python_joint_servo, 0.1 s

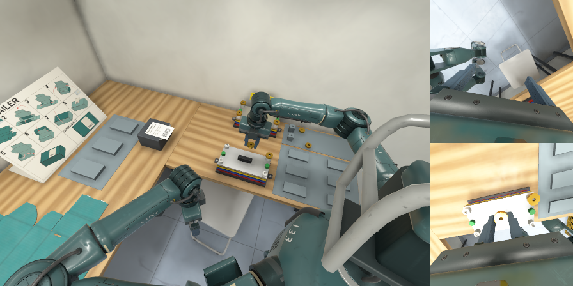R joints 89 26 -83 87 -91 97 -78, 500 -95 992, 0 0 -100, -65 -76 0, 27. L joints 118 62 -112 135 -79 83 -26, 320 221 998, 0 0 -100, 100 -10 0, 110. Torso joints 393. Base. Camera 66 263 1654, 58 -26 -77, -39 -92 2
right.servo_j([1.561, 0.448, -1.455, 1.513, -1.586, 1.685, -1.364])
right.gripper.move(0.027)
left.servo_j([2.060, 1.079, -1.956, 2.351, -1.376, 1.450, -0.453])
left.gripper.move(0.110)
torso.move(0.393)
base.move(0.000, 0.000, 0.000)

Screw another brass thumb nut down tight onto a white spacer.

right.servo_j([1.566, 0.286, -1.462, 1.388, -1.598, 1.675, -1.327])
right.gripper.move(0.024)
left.servo_j([2.060, 1.080, -1.956, 2.351, -1.376, 1.449, -0.454])
